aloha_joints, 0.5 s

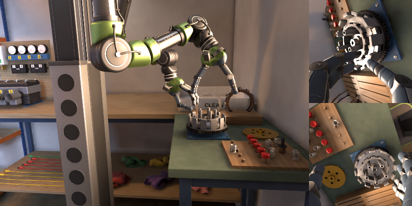R joints -40 -6 116 -38 -91 -130, 403 -52 1043, 0 -11 -99, -94 34 -4, 126, tips 0 -75 146, 12 74 147, -12 74 147. L joints -30 -33 120 -3 -79 -3, 331 83 959, 64 -37 -67, -54 40 -74, 20, tips 0 19 146, 12 -18 146, -12 -18 146. Torso joints 811. Base. Camera 296 -873 1167, -13 97 -20, 99 12 -3
[-0.518, -0.575, 2.091, -0.047, -1.375, -0.057, 0.16, 0.000, 0.019, 0.146, 0.012, -0.018, 0.146, -0.012, -0.018, 0.146, -0.702, -0.097, 2.032, -0.667, -1.580, -2.263, 1.00, 0.000, -0.075, 0.146, 0.012, 0.074, 0.147, -0.012, 0.074, 0.147, 0.811, 0.000, 0.000, 0.000]

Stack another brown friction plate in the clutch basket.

[-0.223, -0.378, 2.138, -0.227, -1.703, -0.677, 0.16, 0.000, 0.019, 0.146, 0.012, -0.017, 0.147, -0.012, -0.018, 0.146, -0.702, -0.097, 2.032, -0.667, -1.580, -2.263, 1.00, 0.000, -0.075, 0.146, 0.012, 0.074, 0.147, -0.012, 0.074, 0.147, 0.810, 0.000, 0.000, 0.000]
